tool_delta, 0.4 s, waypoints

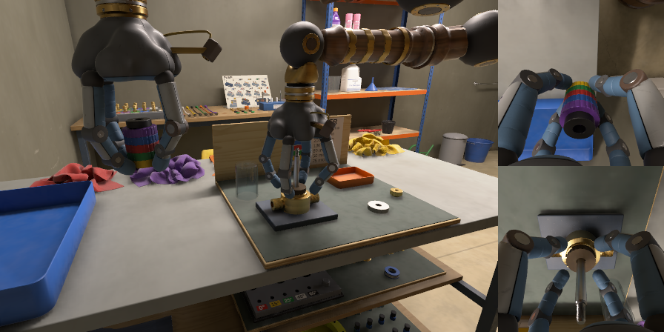R 100 244 586, 0 100 0, -89 0 45, 61, tips 0 -40 178, 40 0 179, 0 40 179, -40 0 179. L -155 120 399, 0 100 0, 88 0 -48, 41, tips 0 30 178, 31 0 179, 0 -31 179, -30 0 179. Camera 331, -1 33 95, 100 2 0

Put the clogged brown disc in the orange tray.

R500500500500500500481t500511500i489500500m500489500r512500500 L500500500500500500485t500494497i491500496m502510496r508499497
